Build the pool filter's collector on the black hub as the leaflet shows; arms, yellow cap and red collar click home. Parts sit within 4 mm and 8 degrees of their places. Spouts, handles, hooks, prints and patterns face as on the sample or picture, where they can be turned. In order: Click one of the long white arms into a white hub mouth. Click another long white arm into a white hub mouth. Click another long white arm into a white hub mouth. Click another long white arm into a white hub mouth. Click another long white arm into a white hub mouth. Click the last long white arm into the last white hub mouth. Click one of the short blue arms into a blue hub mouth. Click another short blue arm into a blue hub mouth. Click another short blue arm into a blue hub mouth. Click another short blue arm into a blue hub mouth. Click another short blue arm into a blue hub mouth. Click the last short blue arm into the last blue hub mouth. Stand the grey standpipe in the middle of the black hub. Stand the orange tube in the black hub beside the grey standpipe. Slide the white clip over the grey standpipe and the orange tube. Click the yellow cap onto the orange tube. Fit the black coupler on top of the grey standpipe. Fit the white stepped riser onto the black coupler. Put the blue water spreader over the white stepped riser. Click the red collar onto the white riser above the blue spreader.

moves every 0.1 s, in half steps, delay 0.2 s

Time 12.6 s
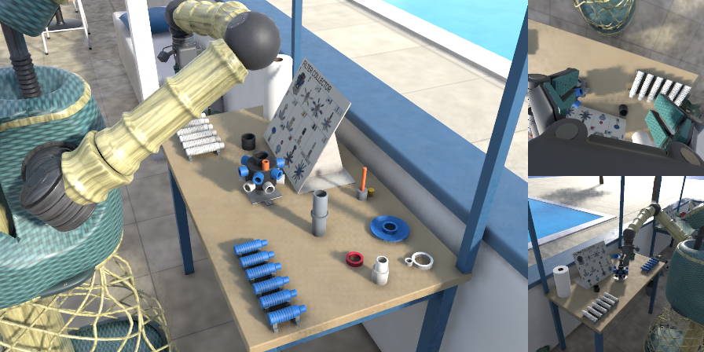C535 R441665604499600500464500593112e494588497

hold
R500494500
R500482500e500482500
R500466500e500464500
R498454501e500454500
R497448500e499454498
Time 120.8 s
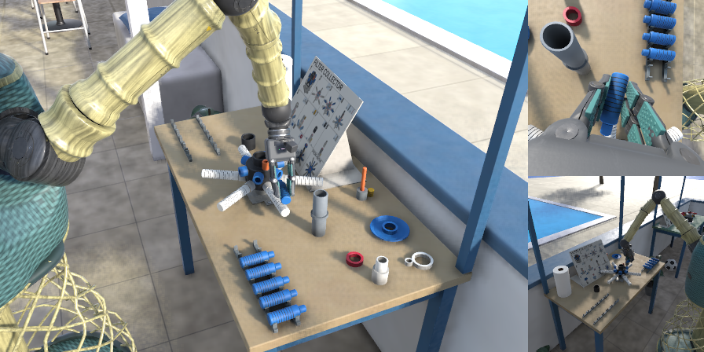C535 R515711539513588455405499470028e484560500

R534484545502446499500
R524500540502456499500
R515516532502466499500
R504534523500480500500e510520518
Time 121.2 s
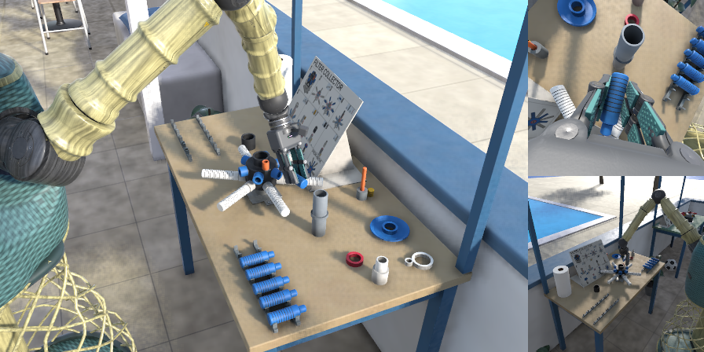C535 R523707550532588465427499431028e482559502

R495544515501490502500
R494536508
R495522504
hold
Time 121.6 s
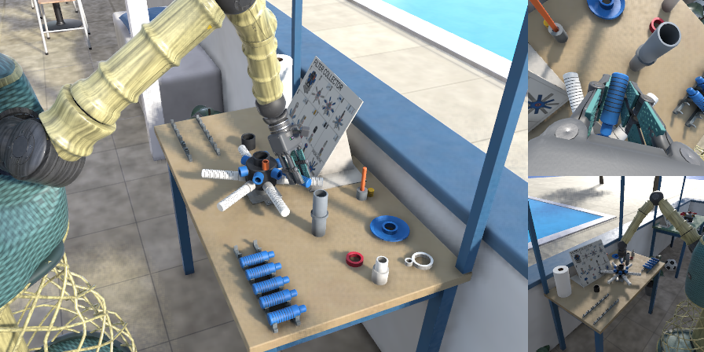C535 R524715555536589470438499422028e484564507

hold
hold
hold
R497500500
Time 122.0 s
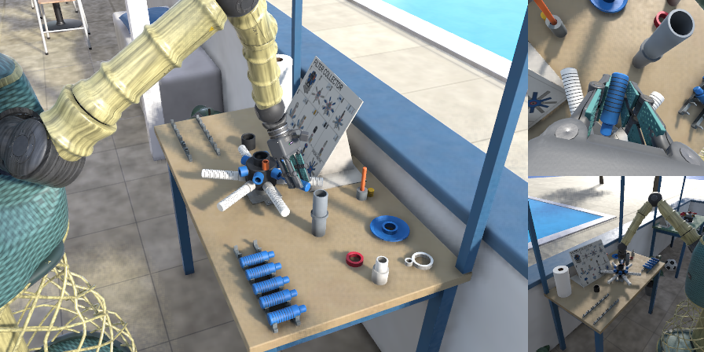C535 R523717555536589470438499422028e485564508

hold
hold
hold
R494500505
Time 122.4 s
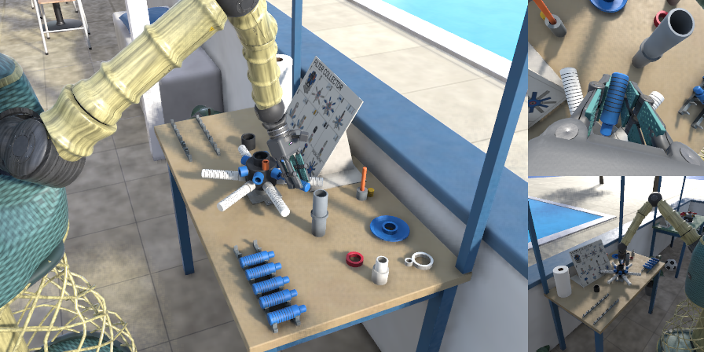C535 R523717555536589470438499422028e485564508

R485500510499500498500
R481498514
R478498517e496500511
R479498516e497500508
R481500514e495500512
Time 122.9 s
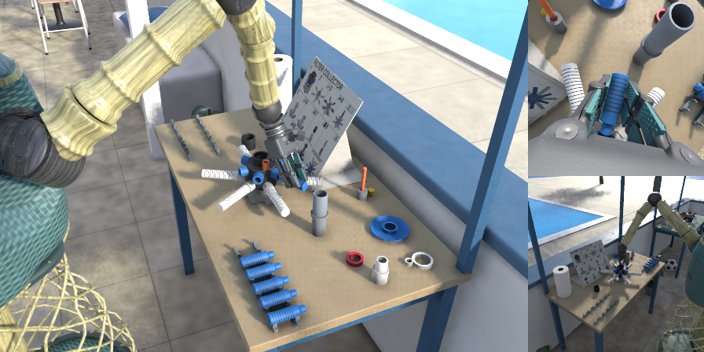C535 R520717557536588470438499422028e483564511

R482500513
R485500510
R485500508
R485500508
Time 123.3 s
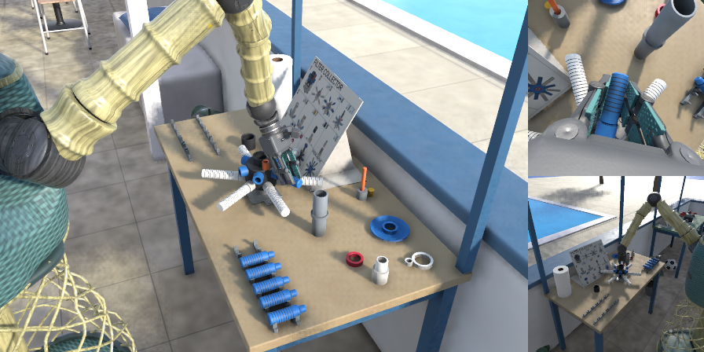C535 R518717560537588470438499422028e482564513

hold
R485500510
hold
R485500510
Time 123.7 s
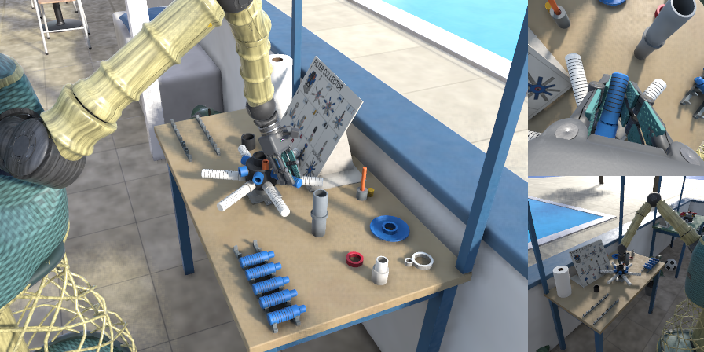C535 R518717560537588470438499422028e482564514

R487500506
R494500502
R499500498
R500500497
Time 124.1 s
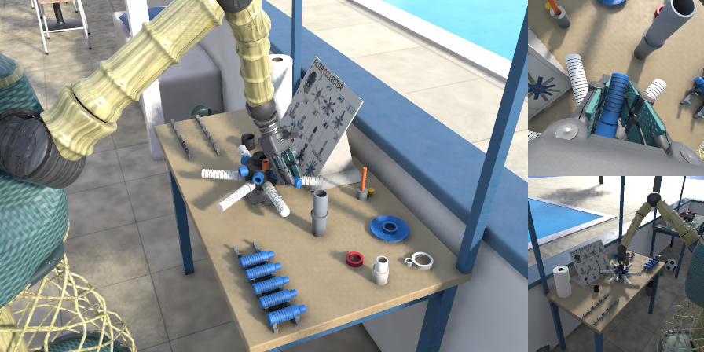C535 R518717560537588470438499422028e482563514

hold
hold
R500500497
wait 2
R500500497500500500510
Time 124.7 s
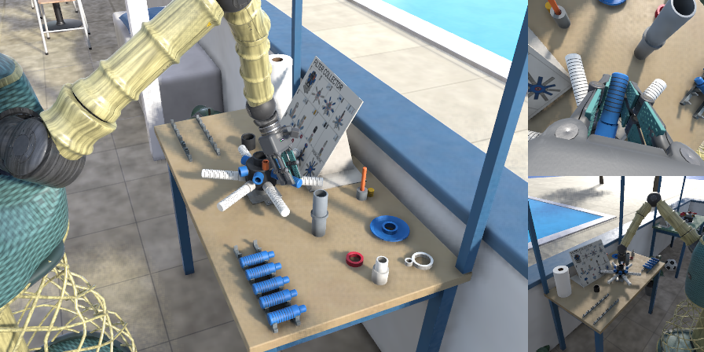C535 R518717560537588470438499422028e482563514

R500498500500500500509
hold
R497496503
R497488503
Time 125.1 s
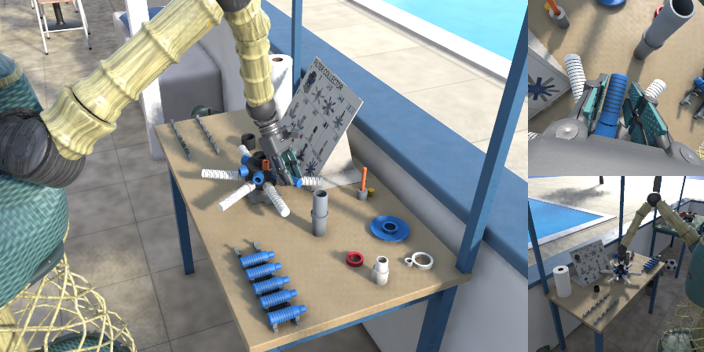C535 R518717559537588470437499422038e482563514

R498476501
R499458498e493476474
R498444494500504500500e490470464
R493450483500516500497e489474467
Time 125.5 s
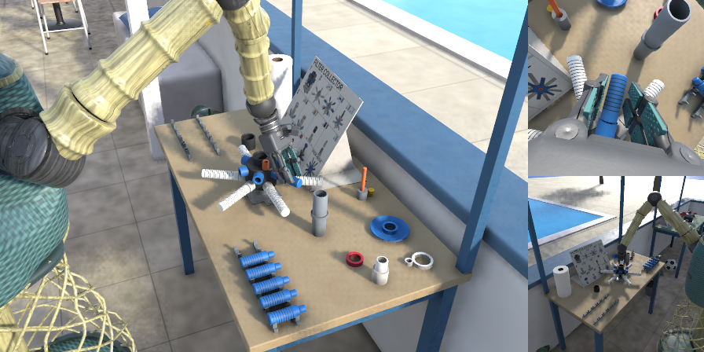C535 R518713559537588470438499422037e481560511

R487466467500530500500e493482471
R481488451500544500500e500490479
R477504438500556500500e504498480
R471510424498568501500e510502475
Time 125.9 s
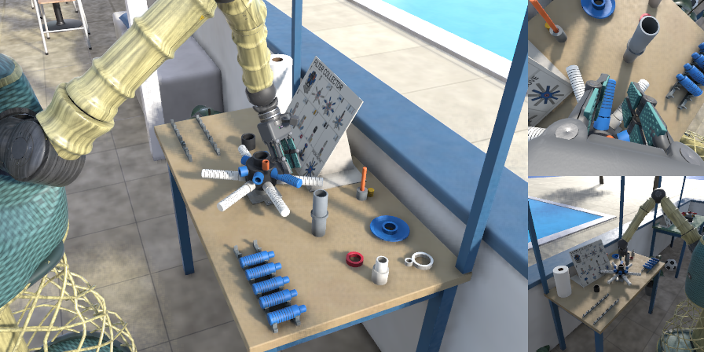C535 R516704556533588466429500430034e479556505

R467512420498572501500e514504467
R466512416500576500500e514502456
R466512416500576500500e515504447
R467510417501576502500
